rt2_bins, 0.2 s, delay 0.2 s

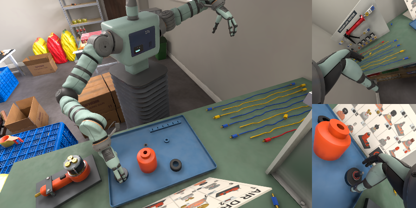R 499 -496 53, 0 1 -100, 98 -22 0, 70, tips 12 -2 105, 20 80 106, 6 80 105. L 455 234 362, 0 0 -100, -100 0 0, 81, tips 13 10 103, 18 -89 104, 3 -90 105. Base. Camera 846 -544 609, -61 47 -64, 67 73 -10

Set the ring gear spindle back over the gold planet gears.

0 128 128 120 128 128 128 34 128 128 128 128 128 128 128 128 128 128 128 128 128 128 128 0 128 128 128 128 128 128 128 128 128 128 128 128
